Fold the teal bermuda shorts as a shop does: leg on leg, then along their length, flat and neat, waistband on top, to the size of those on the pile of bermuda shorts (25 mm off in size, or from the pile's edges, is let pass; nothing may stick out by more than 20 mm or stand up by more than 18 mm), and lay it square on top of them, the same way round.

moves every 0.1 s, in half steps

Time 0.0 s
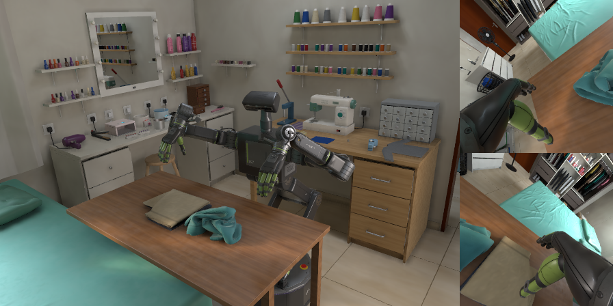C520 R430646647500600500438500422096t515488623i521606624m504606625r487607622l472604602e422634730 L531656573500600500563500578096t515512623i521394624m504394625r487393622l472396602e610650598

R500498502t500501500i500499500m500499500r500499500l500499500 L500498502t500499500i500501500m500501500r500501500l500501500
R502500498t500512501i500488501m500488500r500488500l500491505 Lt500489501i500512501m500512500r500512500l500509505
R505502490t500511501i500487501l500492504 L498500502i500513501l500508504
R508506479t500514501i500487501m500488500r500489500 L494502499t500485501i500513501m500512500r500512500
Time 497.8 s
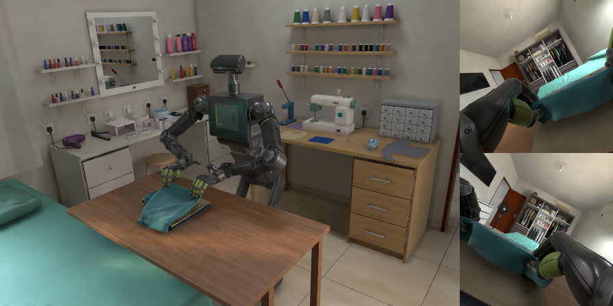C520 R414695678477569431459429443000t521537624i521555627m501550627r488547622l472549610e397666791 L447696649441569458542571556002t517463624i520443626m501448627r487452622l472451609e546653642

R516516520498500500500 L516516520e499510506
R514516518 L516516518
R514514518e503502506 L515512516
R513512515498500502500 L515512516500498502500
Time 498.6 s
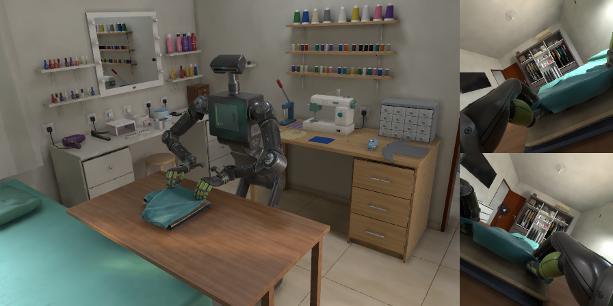C520 R418700683477568430459428444000t521537624i521555627m501550627r488548622l472549610e400667794 L451701654440567457541572556002t517463624i520443626m501448627r487452622l472451609e547657645

L504500502
hold
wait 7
R502498502 L504500502498500500500
R504502504i498479491 L506502505
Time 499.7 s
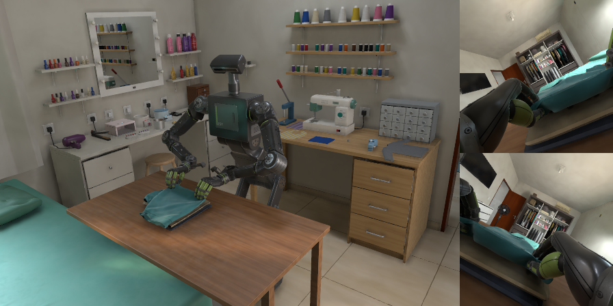C520 R418701683477568430459428444000t521537624i521555627m501550627r488548622l472549610e400668794 L452701655440567456541573555002t517463624i520443626m501448627r487452622l472451609e547658645

R505506509 L507506509
R507508511 L511508511
R507508511 L511508511
R507508511498500502500 L511508511500500502500
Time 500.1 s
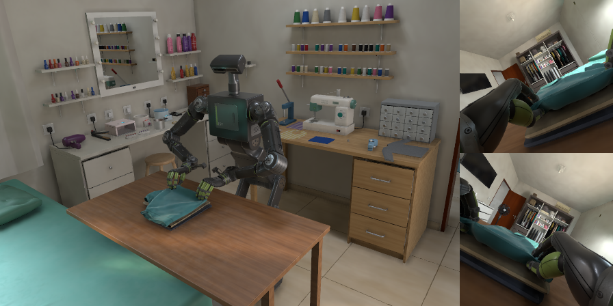C520 R419702685477567430459428444001t522536624i523554627m501550627r488548622l472549610e401668795 L453702656440567456541573555003t517463624i520443626m501447628r487451622l472451609e547659646

R507508511 L511510513t501472488
R507510511 L511510513
R505508509 L511510511500498500500
R505506507
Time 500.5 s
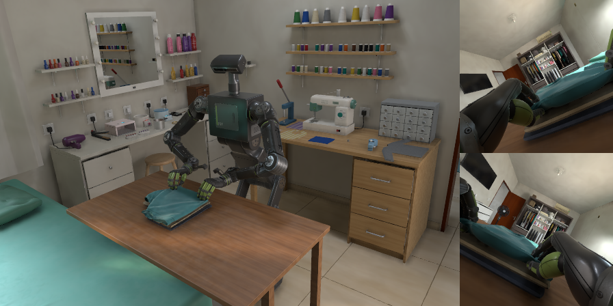C520 R420704686476566429460427445001t522536625i523554627m501550627r487549622l472549610e402669796 L455704658439566455539574555003t517463624i520443626m500446628r487450622l472451609e548661647

L506506505i500518493
hold
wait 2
R504504504 L506504505
R505502507 L507502507
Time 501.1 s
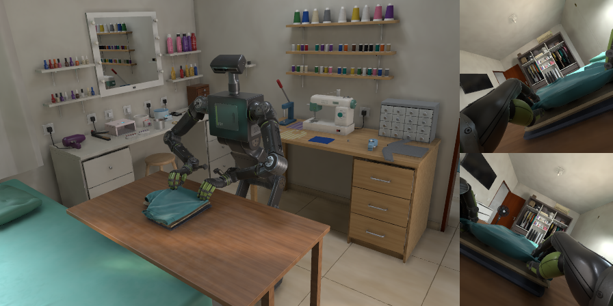C520 R420704686476566429460426445001t522536625i523554627m501550627r487549623l472549610e402669796 L455704658439565455539574555003t518463624i521443626m500446628r487450623l472451609e548661648

R507500509 L509502509e498498498
R507500509 L509500511t501471487
R507498509 L509498511
R507498509 L509500511
